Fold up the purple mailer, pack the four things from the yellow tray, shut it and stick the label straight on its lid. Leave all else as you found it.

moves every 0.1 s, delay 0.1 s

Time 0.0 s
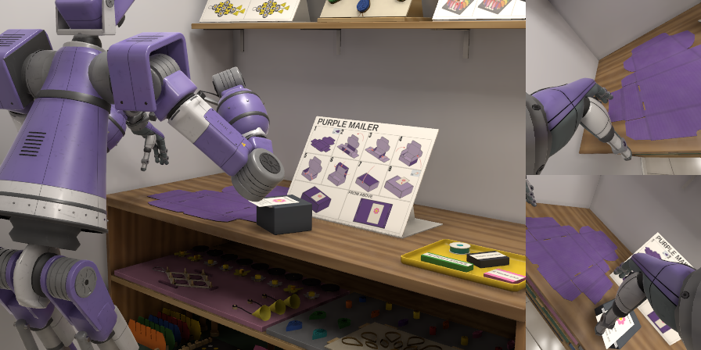C511 R487583734500600500541500591096t515488623i521606624m504606625r487607622e497582657 L419601797500600500459500409096t515512623i521394624m504394625r487393622e357596742

hold
B501498498
B505492493
B510483486
B514475480
B516470476
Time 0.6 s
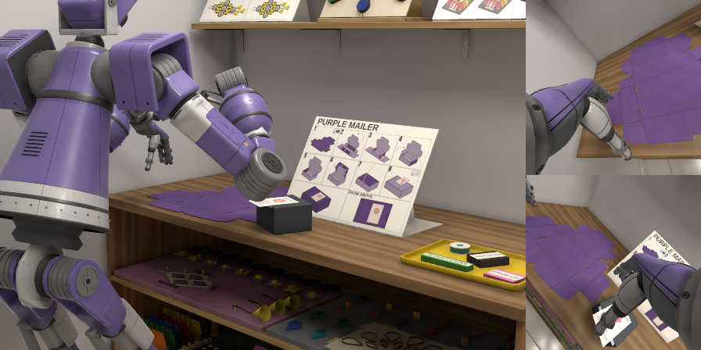C511 R491583733500600500543500590096t515488623i521606624m504606625r487607622e501582655 L424601796500600500457500410096t515512623i521394624m504394625r487393622e362596743

B517468473
B517468473
B517470475
B514476480
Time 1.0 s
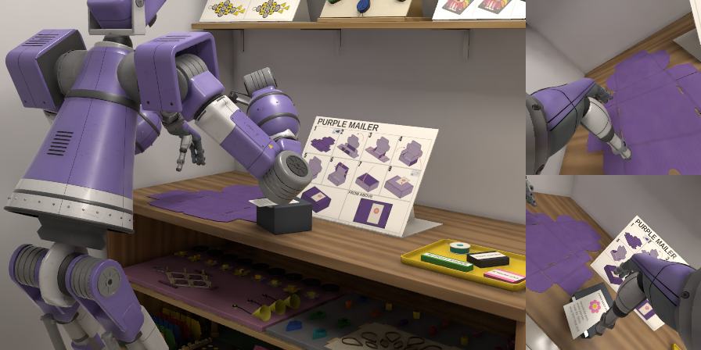C511 R511583726500600500550500587096t515488623i521606624m504606625r487607622e514582648 L449601794500600500450500413096t515512623i521394624m504394625r487393622e383596745

B510483485
B505491492
hold
hold
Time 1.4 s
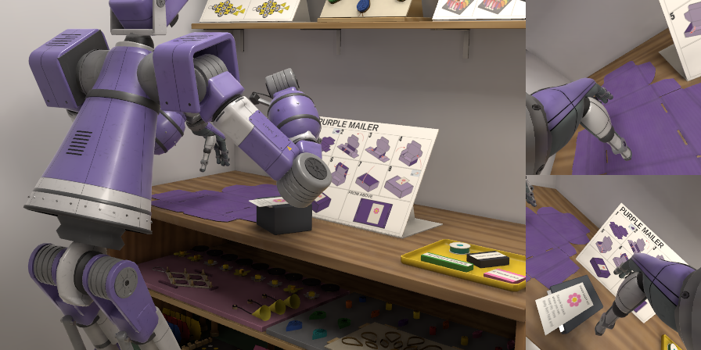C511 R523584721500600500553500585096t515488623i521606624m504606625r487607622e522582643 L465601792500600500447500415096t515512623i521394624m504394625r487393622e395596747

hold
hold
hold
hold
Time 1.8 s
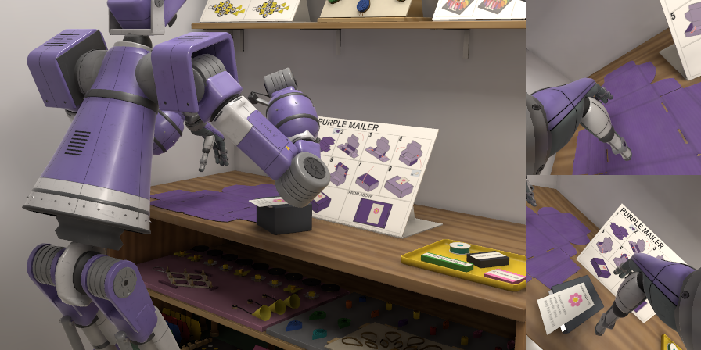C511 R522583721500600500553500585096t515488623i521606624m504606625r487607622e522582643 L464601792500600500447500415096t515512623i521394624m504394625r487393622e395596746

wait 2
Li499500500m500508500r500502501
Li497500500m500530494r500525500
Li495500500m501552474r501555484
Lm502549454r502558458
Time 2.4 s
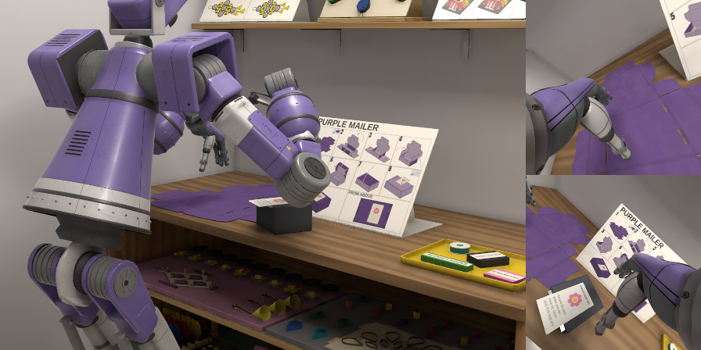C511 R522583721500600500553500585096t515488623i521606624m504606625r487607622e522582643 L464601792500600500447500415096t515512623i520394624m504407624r487402623e395596746

Li497500500m502527459r502535447
Lr501509466
Lr501501486
Lm500501498r501500496
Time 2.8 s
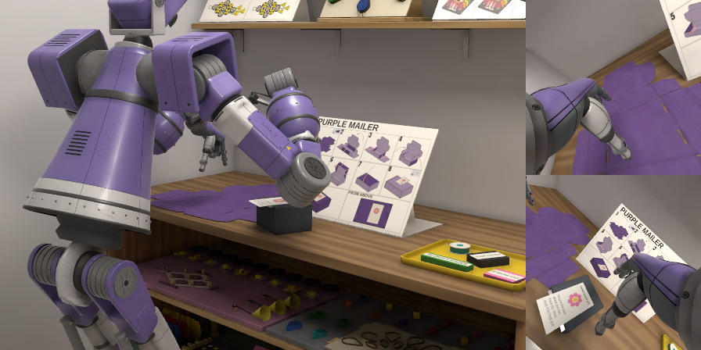C511 R522583721500600500553500585096t515488623i521606624m504606625r487607622e522582643 L464601792500600500447500415072t515512623i515395624m506456576r489460570e395596746

hold
Ri499500500m500491500r500498500 Lr500500499
Ri497500500m500470494r500475500
Ri495500500m501448474r501445484
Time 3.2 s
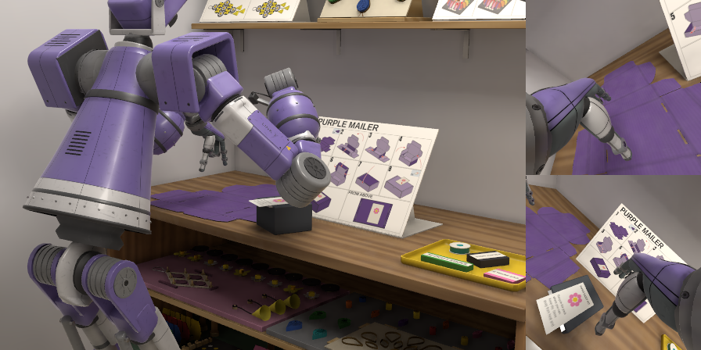C511 R522583721500600500553500585096t515488623i521606624m504604625r487606622e522582643 L464601792500600500447500415072t515512623i515395624m506457575r490460566e395596746

Rm502451454r502443458
Ri497500500m502473459r502465447
Rr501491467
Rm500499493r501499487
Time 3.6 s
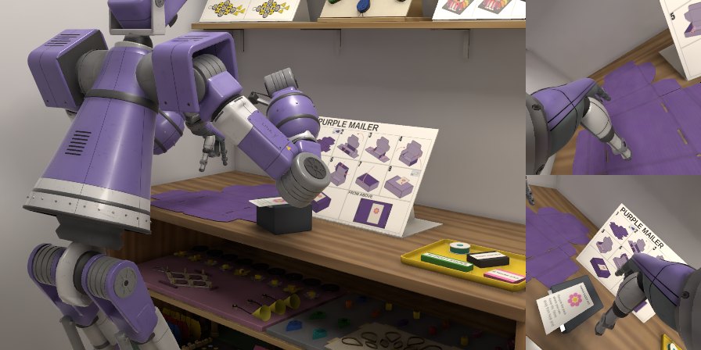C511 R522583721500600500553500585072t515488623i516604624m506545582r489541581e522582643 L464601792500600500447500415072t515512623i515395624m506457575r490460566e395596746

Ri500501500r501500496
R500501504500499500500t500503501i500493502 L498501499t500497501i500508502
R499506517500494500500t500509502i500489502e508492505 L491507493501502499500t500491501i500513501
R495512530500489499500t500511501i500488500e509493510 L482514487501504499500t500489501i500515497
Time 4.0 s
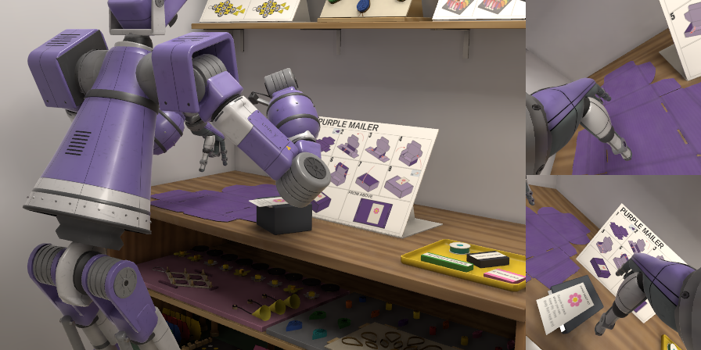C511 R522584722500600500553500585070t515488623i515603625m506544575r490540567e522582644 L464601792500600500447500415070t515512623i515397625m506457575r490460566e395596746

R482518530500485499500t500512500i500494499 L473522481502505499500t500489500i500511492
R470521527501482499500t500509497i500497497 L468526478502506498500t500491497i500511485
R467522528501480499500t500509492i500494489 L465528476503507498500t500489490i501511486
R470521531501480498500t501512484i501489482 L466527476503507498500t500487483i500504492
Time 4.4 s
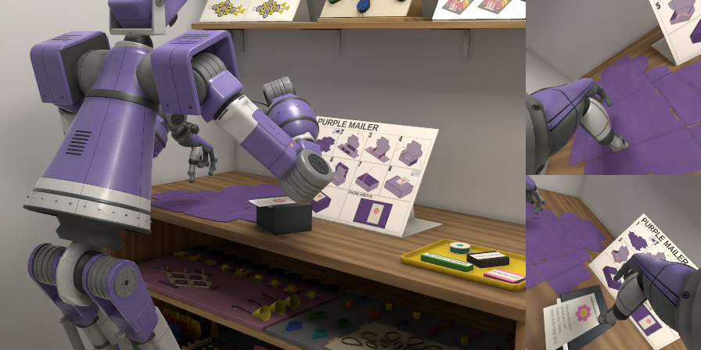C511 R516591733501600500535500594048t515503624i515589625m506544575r490540566e523582649 L454609785502600503441503419045t515497624i515417616m506457575r490460566e380601738

R473522534501480499500t501510485i501490485 L471528479502507498500t501490486i501503497
R475522535501481499500t500504495i500500499 L477528484502506498500t499497498i500501499
R475523536501480499500t499505498i500496499m500500498r500500498 L484527489501504499500t500494502i502510497m500500498r500500498
R474523535501480499500t499501498i500498498m501500500r499500500 L491524493t500498498i500501500m500499500r499500500
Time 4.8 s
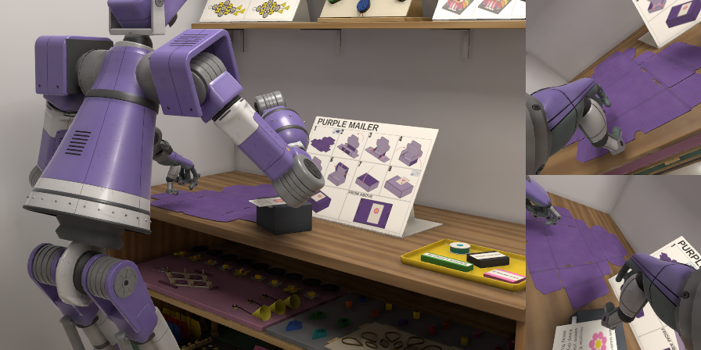C511 R504600747503600501507499600030t516516609i516578610m506544575r490540566e519586659 L442621777506600506434508426029t516484609i516424607m506457575r490460566e359601725

R474523536501480499500t500501497 L496523497t500496496i500503499m500500499r500500499
R475522536501480499500t501503498i501498498m500499500r500500501 L498519498t500504497i499496501m500500501r500500501
R475521535502481499500t500501500i500500499m499500500 L499511500t500502499i500499501
R475522535502480499500 Lt500501499i499497501
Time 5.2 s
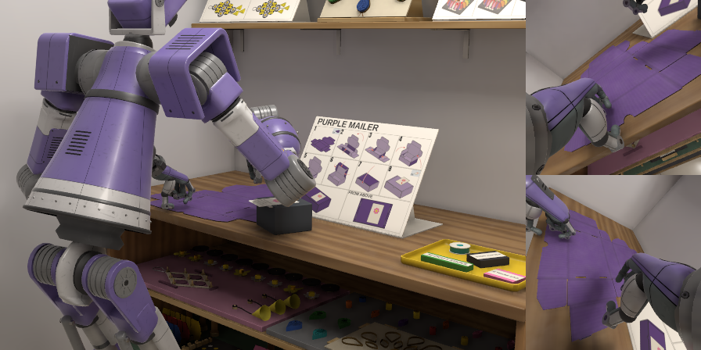C511 R493609762505600502478499598026t516518607i516575608m507544574r490540566e515588671 L439630775506600506432509427024t516481607i517427607m506457574r490460565e355600720

R474523536501480498500t500499500 Li500499500
R476522535501481498500 Li500499500
R478521530501482499500m501500500 L500500500
R482523525501484500500
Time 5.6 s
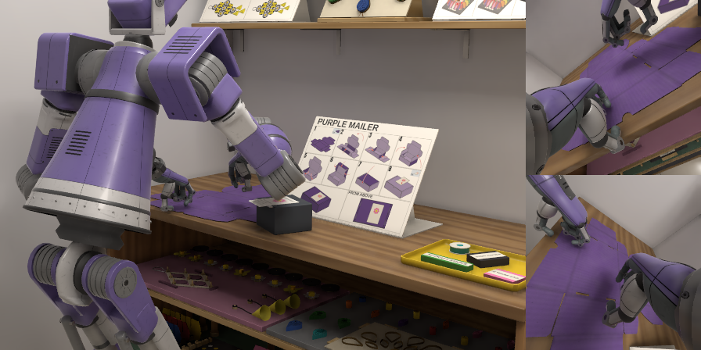C511 R483618777506600505452499588026t516519607i516576607m506544574r490540566e510587684 L439631775506600507433509427026t516482606i516425607m506457574r490460566e354600719

R489526516501491500500
R494528509
R498524503
R499517501500500500500
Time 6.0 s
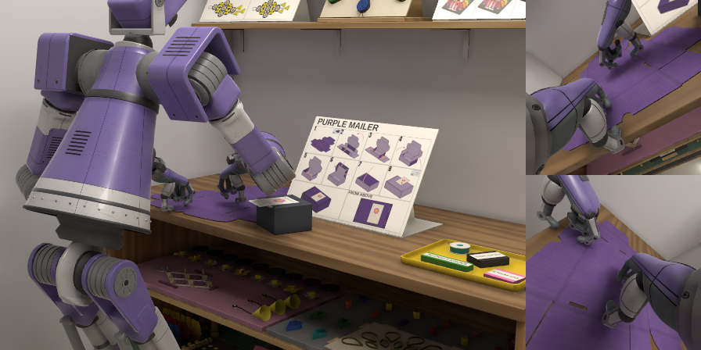C511 R478629784506600506439499579026t516518607i516576607m507544574r490540566e505587691 L439631775506600506433509427026t516482606i516425607m506457574r490460566e354600719

R500512500
R500512499i500500501
hold
R500512499
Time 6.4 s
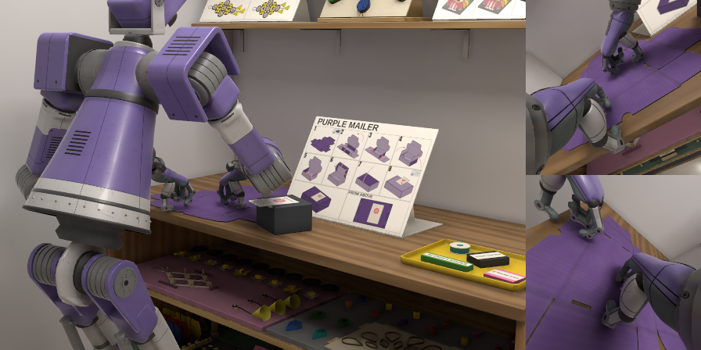C511 R477632785506600507439498579026t516518606i516575607m507544574r490540566e503587692 L439631774506600507433509427026t516482606i516425607m506457574r490460566e354600719

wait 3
Ri500500502
L501500503
hold
hold
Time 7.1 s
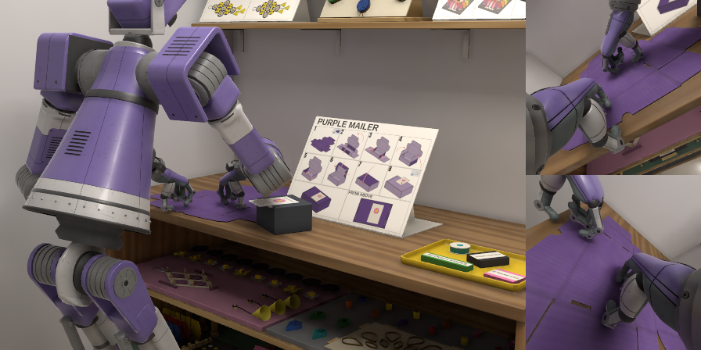C511 R477632785506600507439498580026t516518606i516575607m507544574r490540566e503588692 L439631775506600507433509427026t516482606i516425607m506457574r490460566e355600719

L500500502
Rt500501501
hold
L501501502
L501503502
L501505502
Ri499501503 L501506502
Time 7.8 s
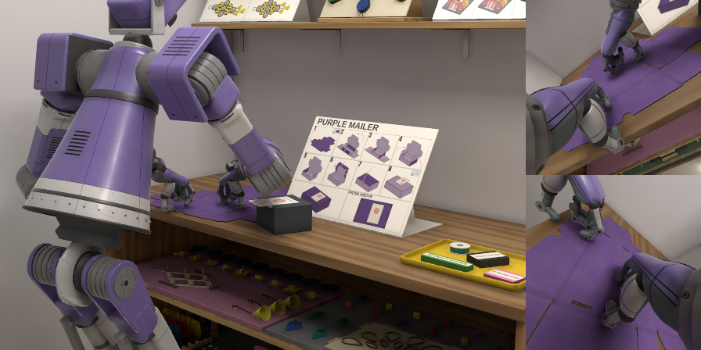C511 R477632785506600507439498580026t516518606i516575607m507544574r490540566e503588692 L439631775506600507433509427026t516482606i516425607m506457574r490460566e355600720

L503505504
L506503507
L506500507t501499500
L504497505
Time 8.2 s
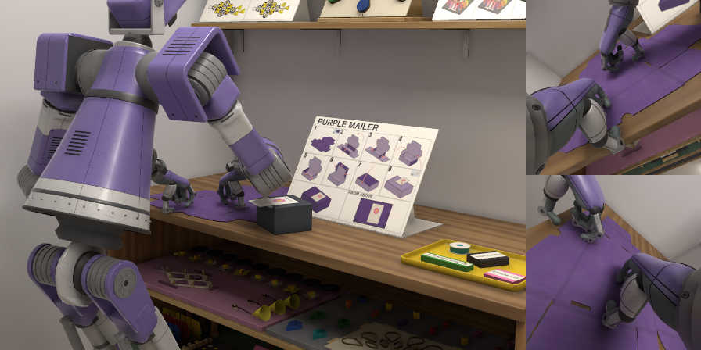C511 R477632785506600507439498580026t516518606i516574607m507544574r490540566e503588692 L440633776506600507433509427026t516482606i516425607m506457574r490460566e356600720

L500496500
Ri499503502 L496497496
L495501496
L497506499
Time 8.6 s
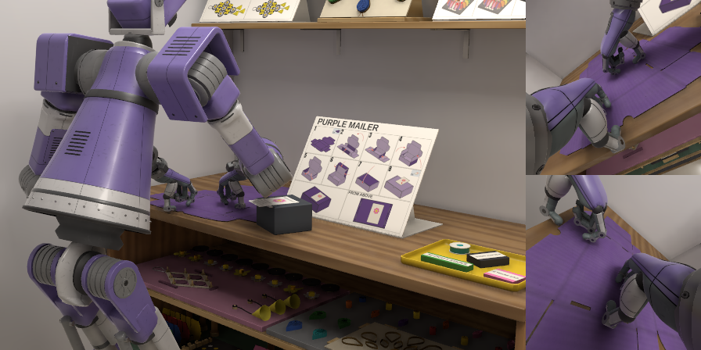C511 R477632785505600507439498579025t516518606i516574607m507544574r490540566e503588692 L440631776506600507433509427026t517481606i516425607m506457574r490460566e356600720

L502506504
Ri499503502 L506503507
L506501507503500497500t499500500
L504498504509500491500
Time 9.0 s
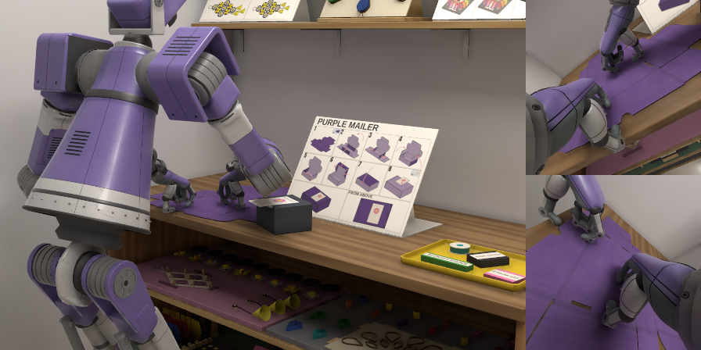C511 R477632785506600507439498579025t516519606i516575607m507544574r490540566e503588692 L440633776506600507433509427025t517481606i516425607m506457574r490460566e356600720

L501496502513500487500
Ri499503503 L500495501515500486500t500499500
L500494501515500487500
Ri499504503 L500492500515500486500t500498499
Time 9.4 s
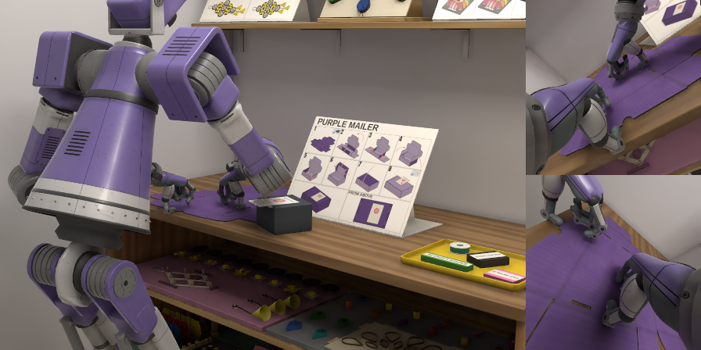C511 R477632785506600507439498580025t516519606i516575607m507544574r490540566e503588692 L441631777520596522435529430027t516483607i516425607m506457574r490460566e351599712

Rt501500502 L501489501515500486500
L502487502514500486500t501497499
L503487503511500490500
L504487505t501497498
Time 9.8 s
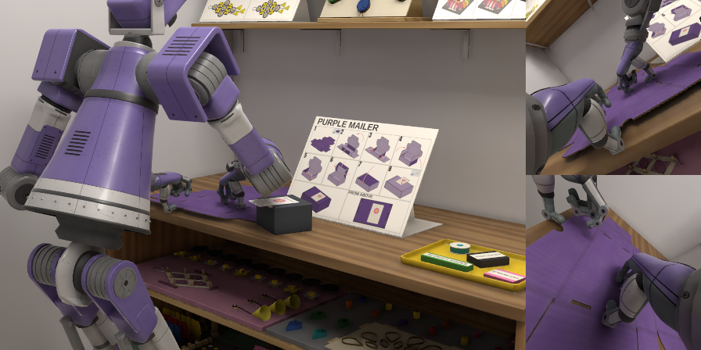C511 R477632785505600507439497580025t516519606i516575607m507544574r490540566e503588692 L441626777537584540443555438028t515483607i516425607m506457574r490460566e349598699

Rt501499502 L506487507t501496498
L508488508t501495498
L509491509t502496498
L510493510
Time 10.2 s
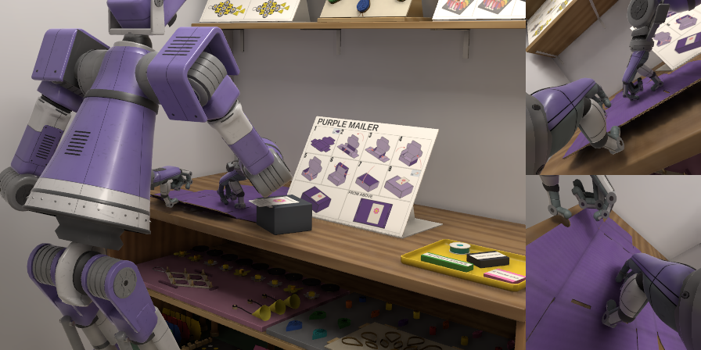C511 R477632785506600508440497580025t516519606i516575607m507544574r490540566e503588692 L442621779540580544445560441026t515482606i516425607m506457574r490460566e350598699

L511495510
L512498511t503499500
Rt501498502 L511498512499499500500
L510495511498499501500t502500500
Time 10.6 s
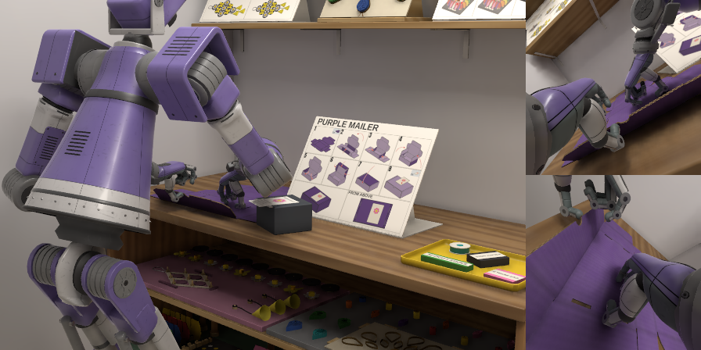C511 R477632785505600508440497580025t516519606i516576608m507544574r490540566e503588692 L446619782540580544445560441024t517480605i516425607m506457574r490460566e352600704

L510493511498500502500t500500501
L513493514
L515495516t499500500
L516498517
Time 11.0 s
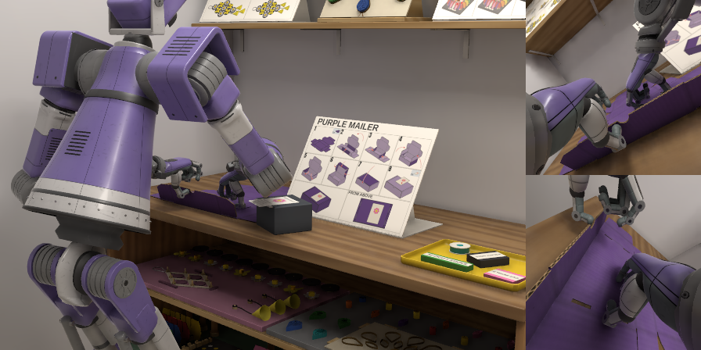C511 R477632785505600508440497580025t516519606i516576608m507544574r490540566e503588692 L449617786539582542445557440026t518481607i516425607m506457574r490460566e356602710

Rt501497503 L514502516t498499499
L513506515
L510508512
Rt501497502 L508509510
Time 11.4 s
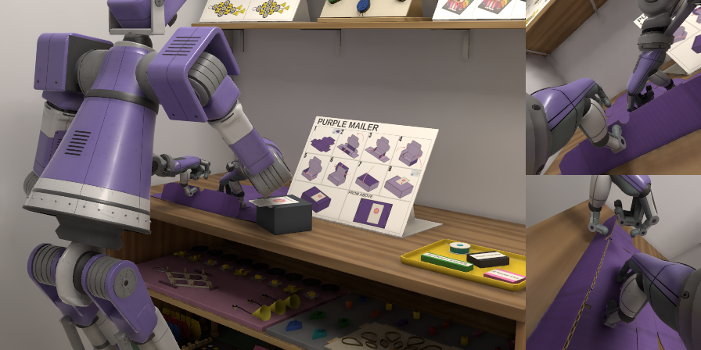C511 R477632785505600508440497580025t516519606i516576608m507544574r490540566e503588692 L455617792539582542445557440026t518482606i516425607m506457574r490460566e362603716

L505509508t498499500
L503507506
Rt501496502 L502505504t498500500
Lt498500500
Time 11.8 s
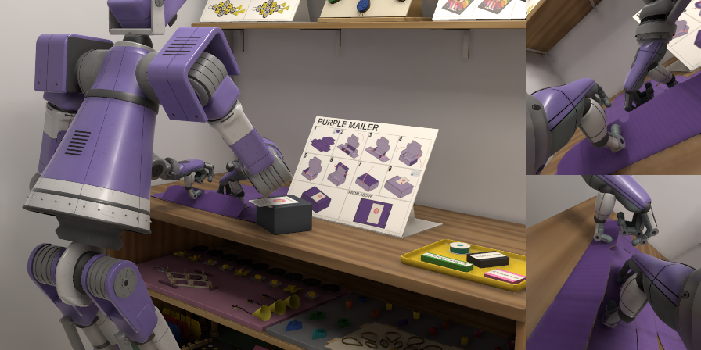C511 R477632785505600508440497580025t516519606i516575608m507544574r490540566e503588692 L457620795539582542445557440025t517480606i516425607m506457574r490460566e364604717

Lt498500501
Lt498501501
hold
L497500499498500502500t500501501i500505500e494498506
L492498494495500505500
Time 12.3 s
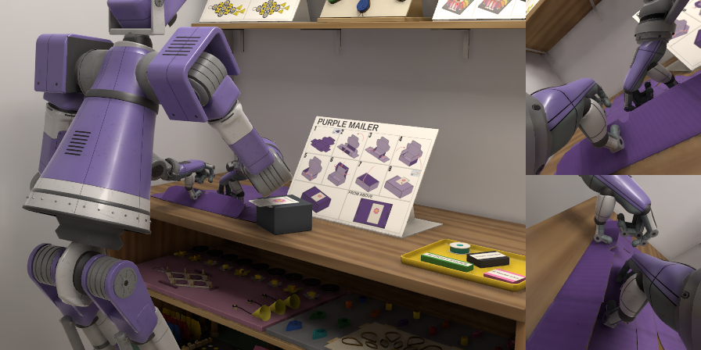C511 R477632785506600508440497580025t516519607i516575608m507544574r490540566e503588692 L458620795539582542445558440025t515480606i516425607m506457574r490460566e365604717

L490497491492500507500i501505500
Rt501496502 L490498490492500507500i501505500
L491500491492500507500t501501500i501505500
L493504492493500507500i501505500
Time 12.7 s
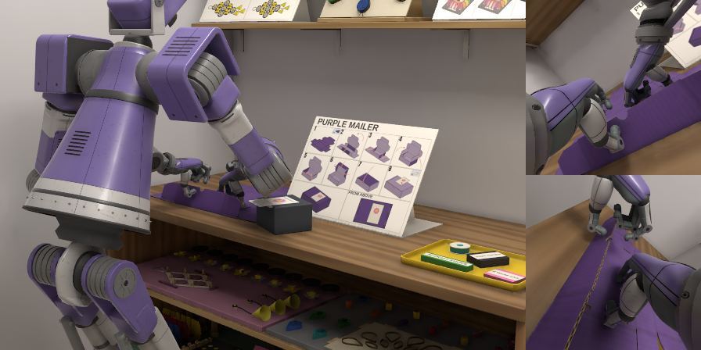C511 R477632785506600507440497580026t516519607i516575608m507544574r490540566e503588692 L454619791532588535441547435022t515481606i517431608m506457574r490460566e361602720

L494505493493501506500i500505500
L493505493493501506500i500505500
R500509497 L493504494493500507500i500505500
R500502497 L493505493493500507500i501505500
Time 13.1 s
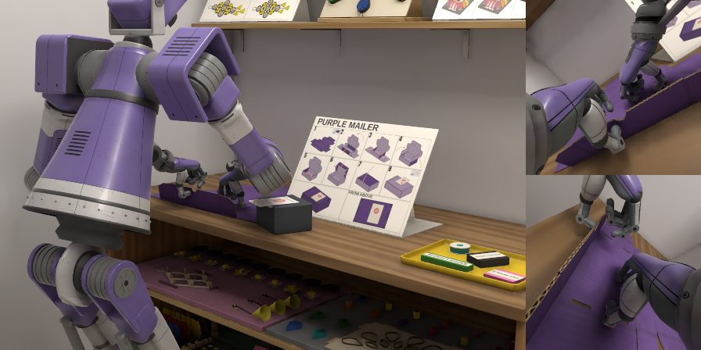C511 R477632785506600507440498580026t516519607i516575608m507544574r490540566e503588692 L450621787524594526437535431020t516482606i518438608m506457574r490460566e359601723

R500496497 L493505493493500506500i501505500
R500491498t501497501i500503501 L493505492493500506500i501505500
R500490499t499499501i500501500 L495503494495500505500i500505500
Rt499509499i501491497m500500498r500500498 L497502497i500505500
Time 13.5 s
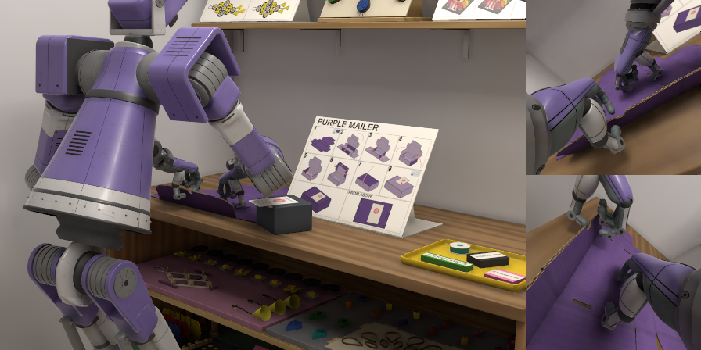C511 R477630785506600506439499579031t517515608i516579610m507544574r490540566e504587692 L447623784515597516434522428017t516482606i519444608m506457574r490460566e359601725

Rt500516497i502484495m500500497r500500497 Lt500497500i500502499
Rt501518494i503483492m500500497r500500497 L500501500499500500500t500491498i501506495m500500497r500500498
Rt500495499i499506501m500500502r500500502 Lt500496500i500501500m499500500r501500500
Rm500500502 Lt501495501m500500501r500500501
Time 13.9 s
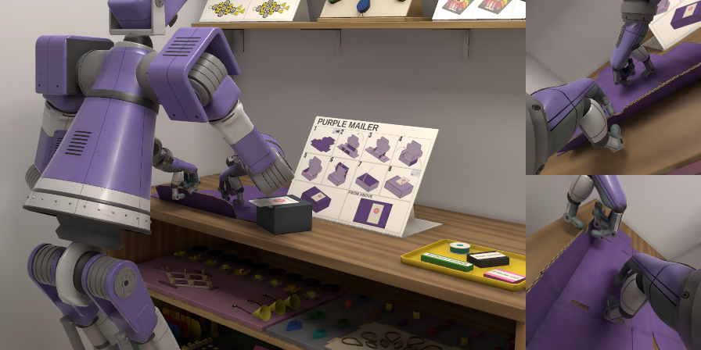C511 R477629784506600506439499579009t517530606i518563604m507544571r490541564e505587692 L446623783513598514434519428010t516478606i519449606m506457573r490460566e359601726

Rm500500502 Lt501496501r500500501
Lt501495500
Lt500495500
L500501498t500495500i500501500
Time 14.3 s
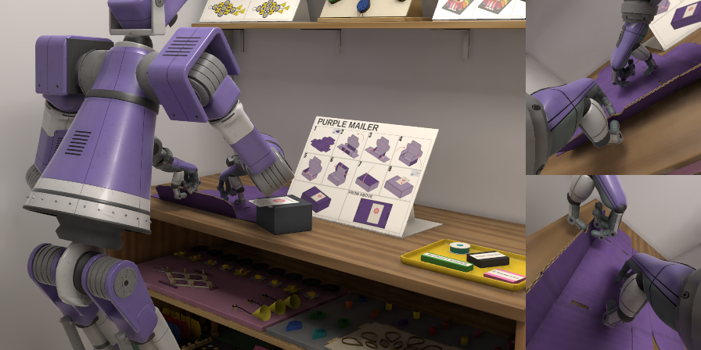C511 R477629784506600506439499579025t516519607i516575608m507544574r490541566e505587692 L446623783513598514434519428004t517472607i519448608m506457574r490460566e359601726

Lt500495500
R500501500 Lt500495500
Lt500495500
Lt501496498i501504498
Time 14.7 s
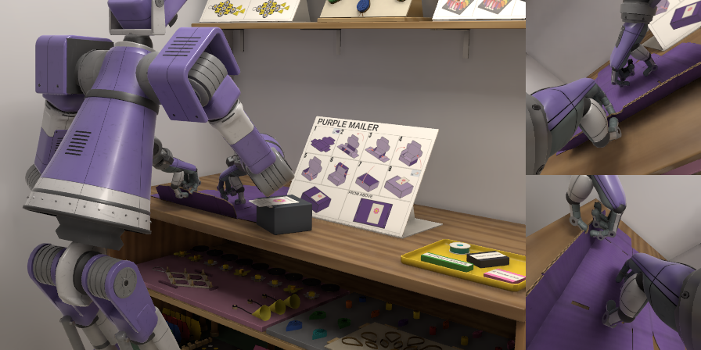C511 R477629784506600506439499579026t516519607i516575608m507544574r490541566e505587692 L446623783513598514434519428000t517466607i519449608m507457574r490460566e359601726

R498500501500501500500 L498501502500501500500t501490494i502511493m500500497r500500497
R491500503500505500500 L491501508500505500500t502484489i503516488
R483501505500509500500 L483501515500509500500t502483489i503516488m500500497r500500497
R479501506500511500500 L478502520500511500500t502482489m500500497r500500497
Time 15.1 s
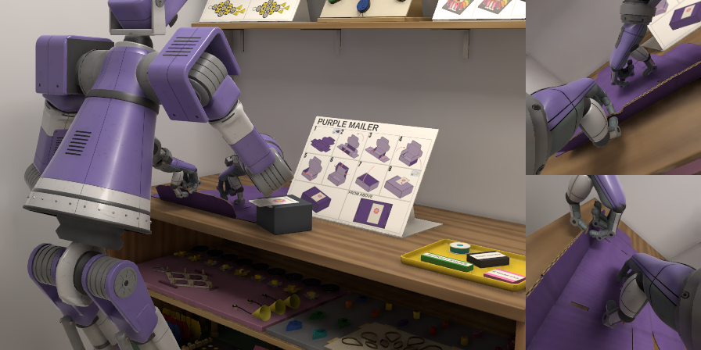C511 R476629785506600506442498581026t516519607i516575608m507544574r490541566e504587692 L445623784514598514432519430000t518464606i520450607m507457572r490460564e357599727

R478500507500512500500 L477502521500512500500i503516488m500500497r500500497
R477500507500512500500 L477502521500512501500m500500497r500500497
R476500507500512500500 L477502521499512501500m500500497r500500497
R476501507500512499500 L477502521499512500500
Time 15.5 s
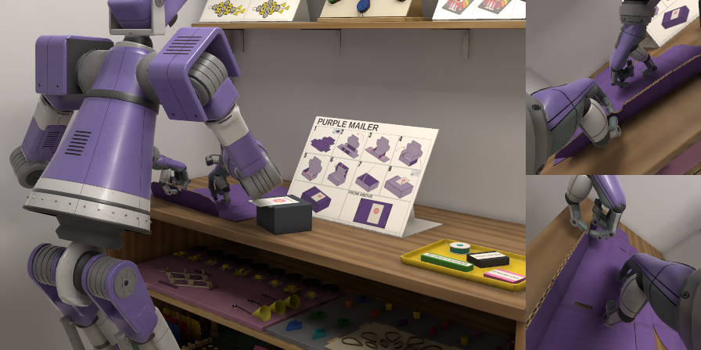C511 R467629788507600505456498590026t516519607i516575608m507544574r490541566e496590694 L436623791516598512421520442000t518464606i520450607m507456568r490460560e345590736

R476501507500512499500 L477502521499512500500m500500497r500499498
R476500507500512500500 L477503521500512500500
R475500507501512500500 L478503521500512500500t502483490m500500497r500499498
R476500507501511500500e482499509 L479502519500511501500
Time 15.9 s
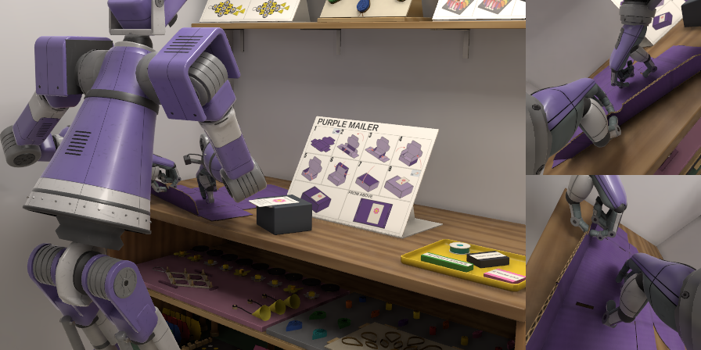C511 R457629790508600503472499596026t516519607i516575608m507544574r490541566e487592697 L428623800518598509412520457000t518464606i520450607m507456565r490459557e336577745

R481500506500508500500e491496510 L483502515500509501500
R490500503500504500500e497496507 L490502509m500499499r500498499
L496502503499502500500
hold
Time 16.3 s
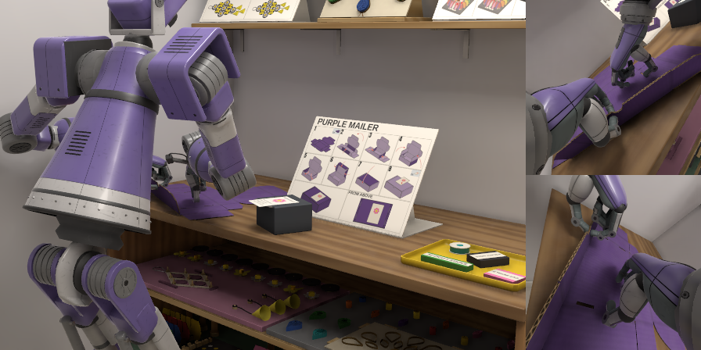C511 R449629793508600503484499599026t516519607i516575608m507544574r490541566e481592700 L421623806519598507407520468000t518464606i520450607m507456563r490458556e333571750

R500500500500500500500
R499500500500502500500 L499502501500501501500
R496500497500506500500e500500500 L499503502500506501500
R495500494500509500500e501500501 L499502503500509501500
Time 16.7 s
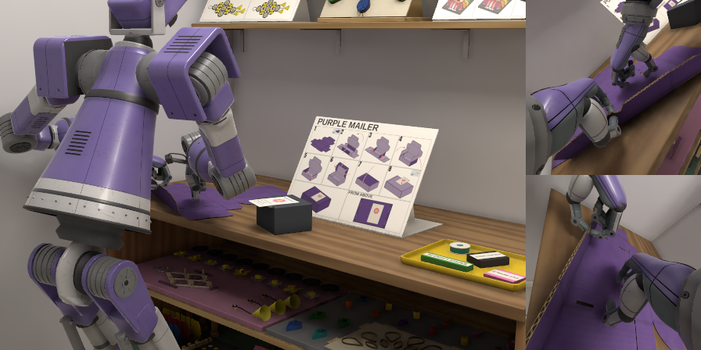C511 R449629793508600503485498599026t516519607i516575608m507544574r490541566e481592700 L421623806519598506407520468000t518464606i520450607m507455562r490456555e334571750

R497501496500507500500e501500501 L499502503500507500500
R499501499
hold
hold
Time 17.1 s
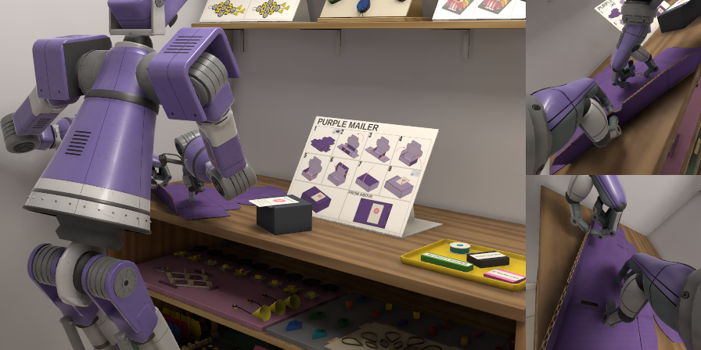C511 R448629791508600502495498600026t516519607i516575608m507544574r490541566e482592700 L421623807519598505405520477000t518464606i519450608m507455562r490456555e335571751

R499487498e510493505 Lt501487493i503512491
R498474496e514490508 Lt500496498i501504498
R496467493e510491508 Lt500501500i500499500
R493468490 L499500500t500502500
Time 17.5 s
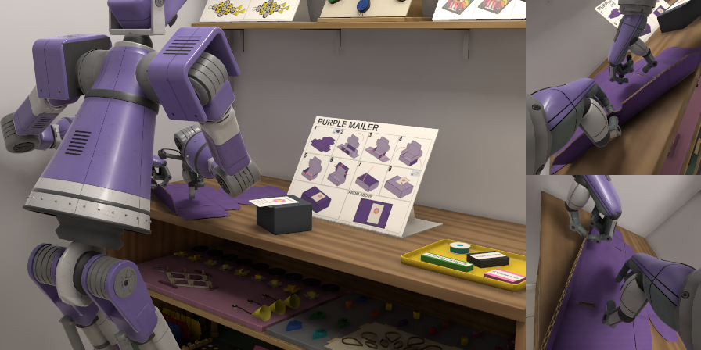C511 R448624790508600503495498600026t516519607i516575608m507544574r490541566e485590702 L421623807519598505405520477000t518464606i520450608m507455562r490456555e335571751

R491476487502505500500 L498489499t500502500i499498501
R489486484506511500500 L497477499500501501500t500503501i500497501
R486494480508515501500e493510489 L500475502500504501500t500506501i499492500m500500502r500501502
R484498478508516501500e495509490 L504482505501507501500t499510501i498486500m500501507r500501505
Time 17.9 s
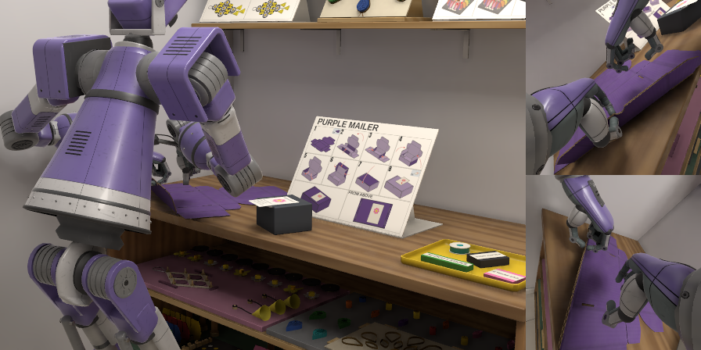C511 R444614785508599506502494600026t516519607i516575608m507544574r490541566e484590701 L420619807519598505405519477001t518467606i519448608m507455562r490456555e333568752

R484500478508516501500e491509490 L510494511501512502500t498513500i498483499m500502507r500501505
R484501478508516501500e489508491 L515503515502516503500t497512500i498485499m500501507r500501505
R484503480508515501500e491505494 L518506516502518503500t499506500m500500505r500501505
R486506482508514501500e492503497 L518507516502519504500t500501499r500501504
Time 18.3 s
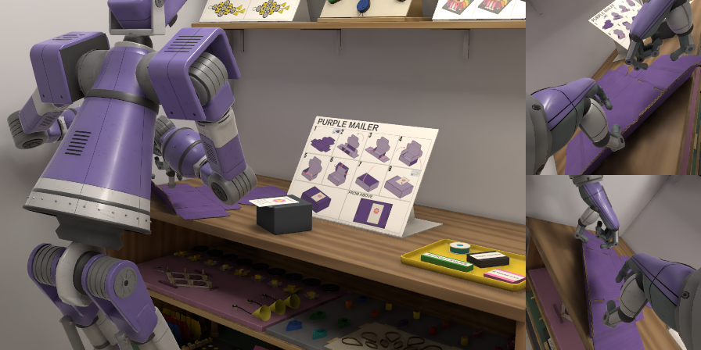C511 R437613776509598517525482595026t516519607i516575608m507544574r490541566e481594697 L423615811516599504402517493023t516481607i517429607m507457570r490458561e340570758

R489513485506510501500e497502498 L518506517502519504500t500498499m500500502r500501503
R493521490503506501500e498504495 L517506516503519504500
R497525495e496507490 L516507515503519504500
R498524498e495507489 L515508513503519504500
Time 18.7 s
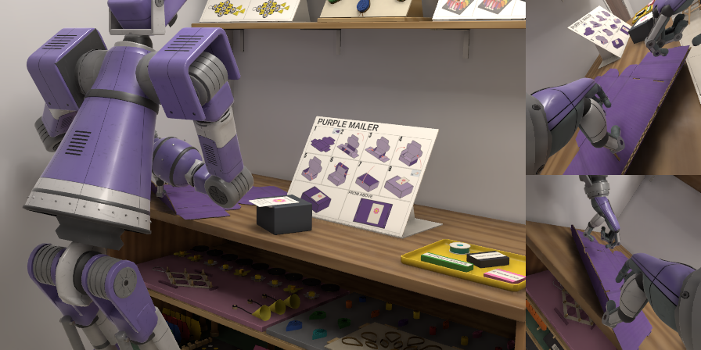C511 R433618770511597524540474588026t516519607i516575608m507544574r490541566e479596695 L431618817512599502403512521026t516481606i516425607m507457574r490459565e357572767

R500514500e498504493 L513510512502515503500
L511514510501511502500
R500501500 L508523507501506501500
L505529504501502501500
